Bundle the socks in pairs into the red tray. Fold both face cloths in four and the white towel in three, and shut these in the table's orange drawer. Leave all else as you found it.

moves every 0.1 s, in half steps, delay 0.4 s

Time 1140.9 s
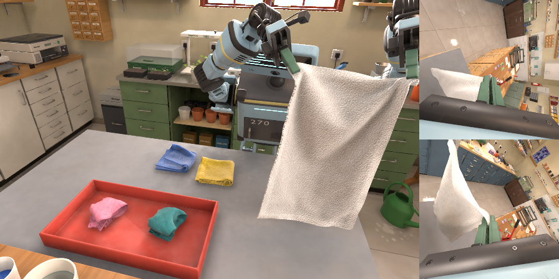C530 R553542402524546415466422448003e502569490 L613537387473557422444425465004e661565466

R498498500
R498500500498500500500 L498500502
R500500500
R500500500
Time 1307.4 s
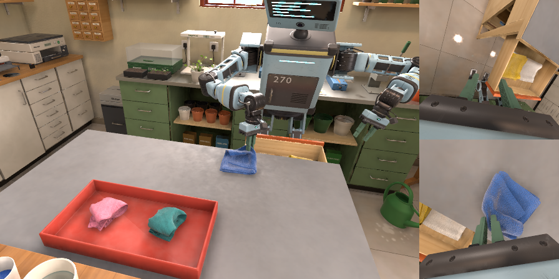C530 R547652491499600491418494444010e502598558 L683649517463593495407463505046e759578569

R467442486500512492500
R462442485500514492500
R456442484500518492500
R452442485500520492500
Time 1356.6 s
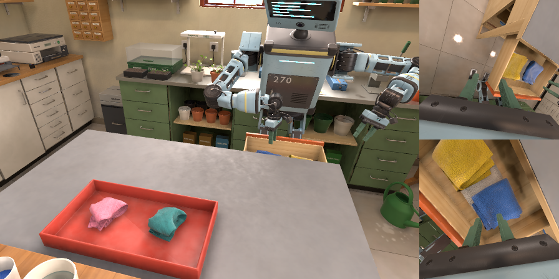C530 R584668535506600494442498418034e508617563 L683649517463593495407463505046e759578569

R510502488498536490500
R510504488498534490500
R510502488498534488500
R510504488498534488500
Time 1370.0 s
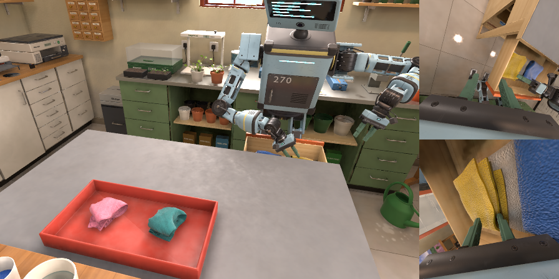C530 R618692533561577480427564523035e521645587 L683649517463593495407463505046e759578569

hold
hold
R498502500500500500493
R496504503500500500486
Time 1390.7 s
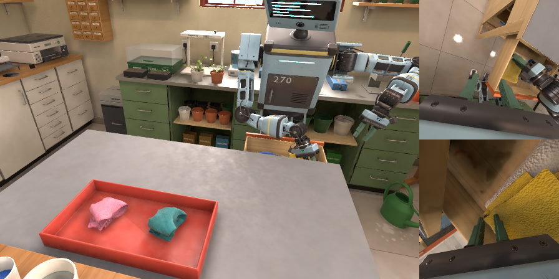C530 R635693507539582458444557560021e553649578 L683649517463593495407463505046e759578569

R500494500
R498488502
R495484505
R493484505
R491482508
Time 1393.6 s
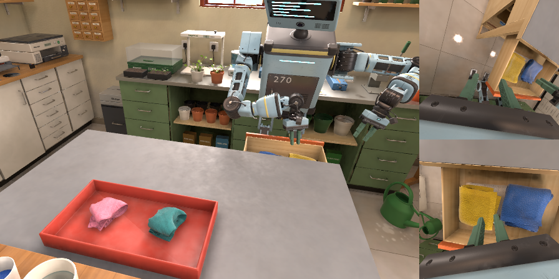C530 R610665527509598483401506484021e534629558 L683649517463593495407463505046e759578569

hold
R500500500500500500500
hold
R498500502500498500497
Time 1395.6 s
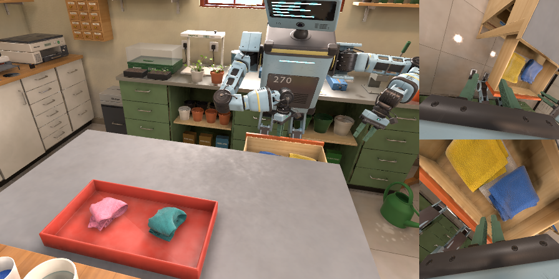C530 R595665549500600498441499420011e520621559 L683649517463593495407463505046e759578569

R479520561504472499500e477500519
R484520556502476500500
R490522545500484500500
R496526533500492500500
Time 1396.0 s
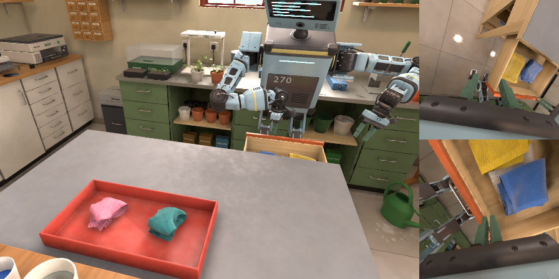C530 R591668560500600501460501408006e514622562 L683649517463593495407463505046e759578569

R500528522494496501500
R503532514484500503500
R504534509478500504500
R503532506478500504500
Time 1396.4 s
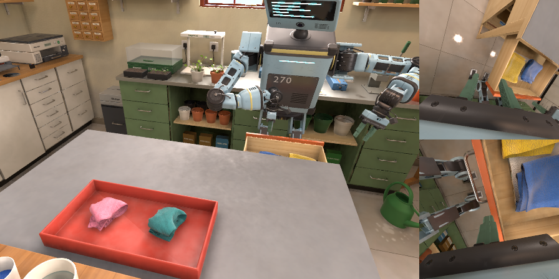C530 R588672572500600502477502403000e511623566 L683649517463593495407463505046e759578569

R500530502479502506500
R500528500481502506500
R499524496482500503500
R499520494484500503500
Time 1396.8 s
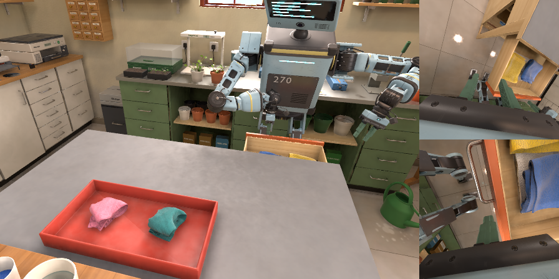C530 R588679576499600493479493403000e512627569 L683649517463593495407463505046e759578569

R499512496
hold
hold
R499502494494500501500
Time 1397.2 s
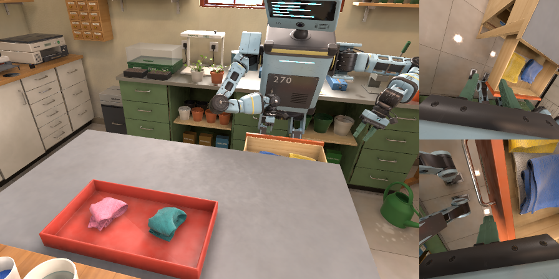C530 R588685576495598478479478405000e515631572 L683649517463593495407463505046e759578569

R497504486490500502500
R495504476490500502500
R494502469490500502500
R491500465492500502500
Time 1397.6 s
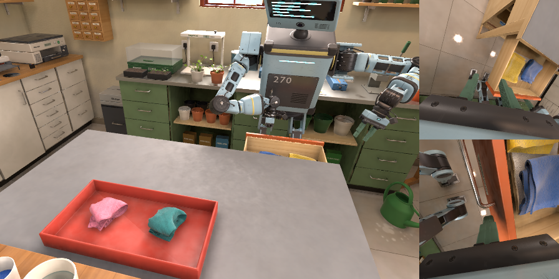C530 R588687575494597475479474406000e516632572 L683649517463593495407463505046e759578569

R489500455490500502500e493480485
R488500449490500502500
R488500447490500502500
R487498445490500502500
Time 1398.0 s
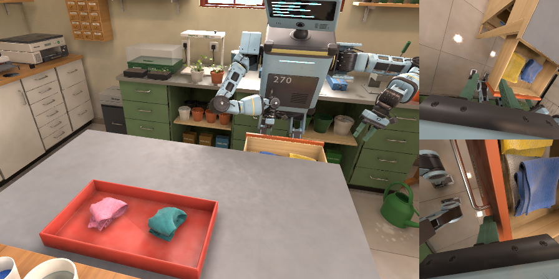C530 R587687571493594468480467408000e515631571 L683649517463593495407463505046e759578569

R489498443488500502500
R488498439486502503500
R488498439486500503500
R488498437486500503500e495480483
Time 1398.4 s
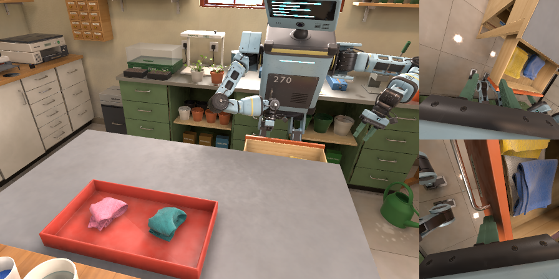C530 R585687564492593464480463409000e514628569 L683649517463593495407463505046e759578569

R487496435486500503500
R487496435486500503500
R487496435484500503500
R487496435484500503500
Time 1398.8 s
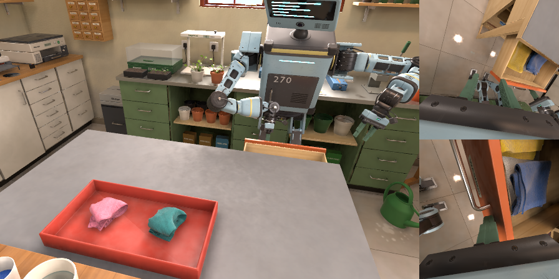C530 R583688554491590458481457412000e512626568 L683649517463593495407463505046e759578569

R487496435484500503500
R489494433484500503500e501484485
R489494435484500503500e501484485
R490494439484500503500e502486489
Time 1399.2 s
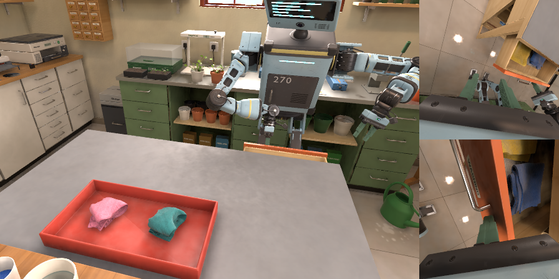C530 R580688542489586451481450416000e511622565 L683649517463593495407463505046e759578569

R491494443484500503500e502490491
R491494445486500503500
R492492449488500500500
R494492450488500500500
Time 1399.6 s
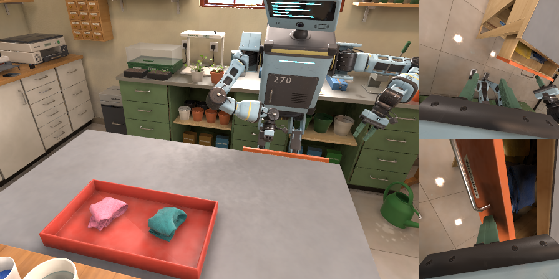C530 R577688531487582444482442420000e511620563 L683649517463593495407463505046e759578569

R494492450488500502500
R495492454488500502500
R496492456488500500500
R496492460490500500500
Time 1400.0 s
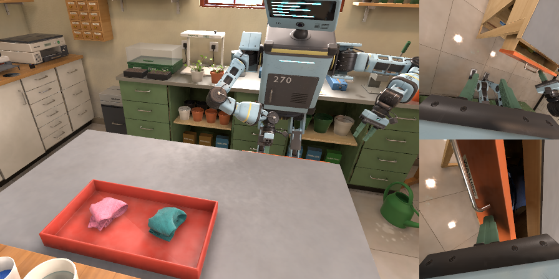C530 R575688522486577438483437425000e511618562 L683649517463593495407463505046e759578569

R497492464492500500500
R499492474
R501492484494498499500
Re503492493
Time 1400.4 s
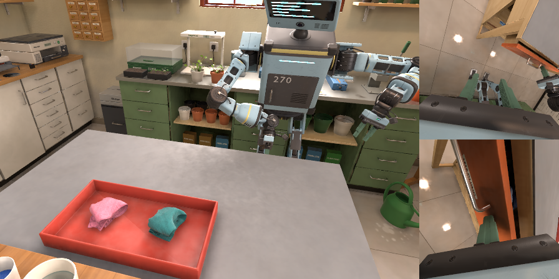C530 R574688515484573434484432428000e512618561 L683649517463593495407463505046e759578569

hold
hold
R503492483
R502492479
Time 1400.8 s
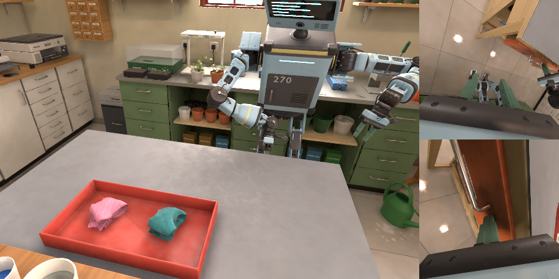C530 R573688511485572432485430430000e512617561 L683649517463593495407463505046e759578569

R499492476
R499492476
R499492476
R501492475
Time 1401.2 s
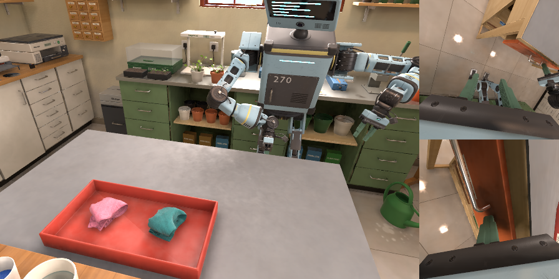C530 R573688511484572432484430430000e512617560 L683649517463593495407463505046e759578569

R502492477
R502492479
R502492479
R502492479
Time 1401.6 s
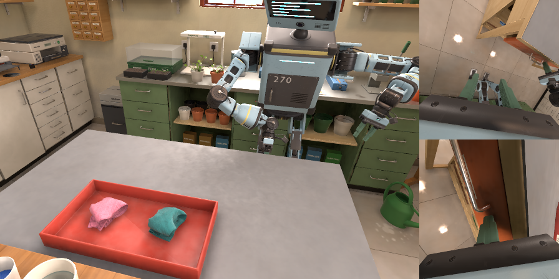C530 R572688508485572432484430430000e512616560 L683649517463593495407463505046e759578569

hold
hold
hold
R506490497
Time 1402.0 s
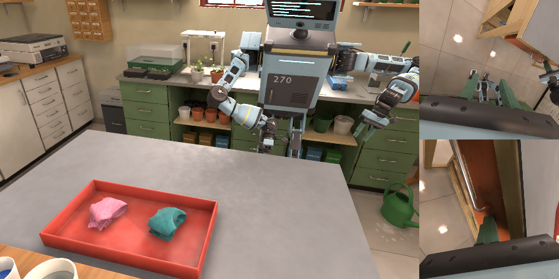C530 R572688506484572432484430430000e512616560 L683649517463593495407463505046e759578569

R506490509
R507494523500500500500
R503498538504500499510
R500492545506502497508e487498507
R493488550509504494518
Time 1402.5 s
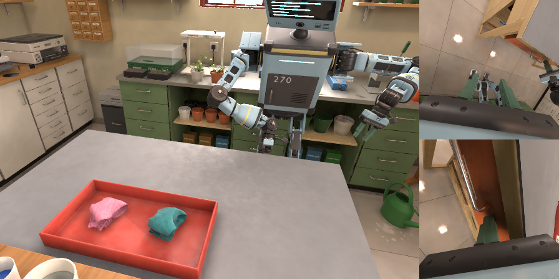C530 R572688506485571432484430430000e512616560 L683649517463593495407463505046e759578569

R487480551515506491500
R478474555518510488524
R473468552520512486500
R473466548520512486536
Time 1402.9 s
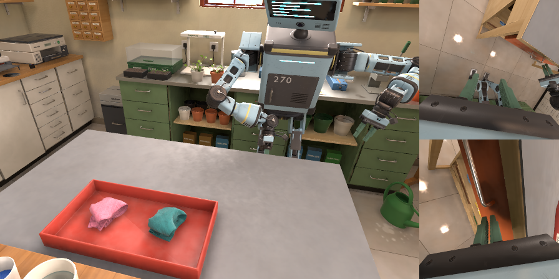C530 R573686513485573433483431429010e511616561 L683649517463593495407463505046e759578569

R469460541520516486500
R464456537519520484521e454462527
R460452536519524482500
R460448536521526484513
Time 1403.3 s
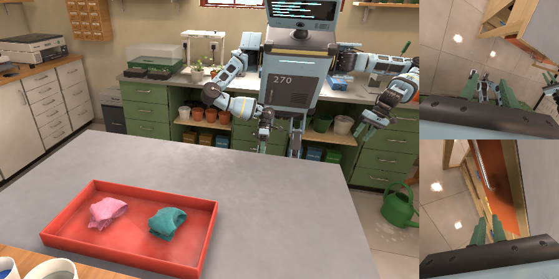C530 R569681524487582444473442423023e503613566 L683649517463593495407463505046e759578569

R460446534521526484500
R461448530520526486510
R465456527516524489500
R472462522515520491500
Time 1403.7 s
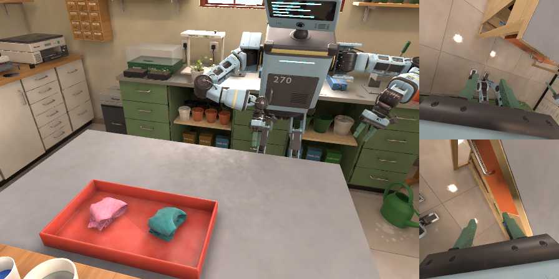C530 R561672533491590457456458421058e493606572 L683649517463593495407463505046e759578569

R484478513509512494500
hold
hold
hold
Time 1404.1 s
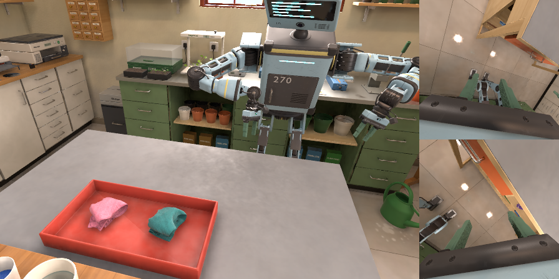C530 R553661540494596472437474426081e485598581 L683649517463593495407463505046e759578569

hold
hold
hold
hold
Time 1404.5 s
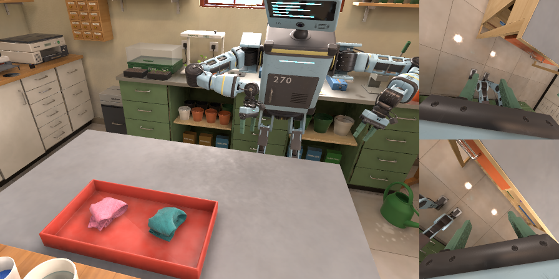C530 R551658541495597476433479429081e483596583 L683649517463593495407463505046e759578569

hold
hold
hold
hold
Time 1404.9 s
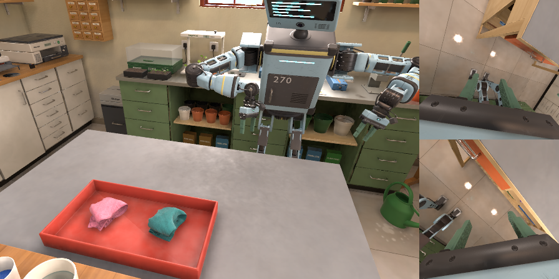C530 R551658541495597476433479429081e483596583 L683649517463593495407463505046e759578569

hold
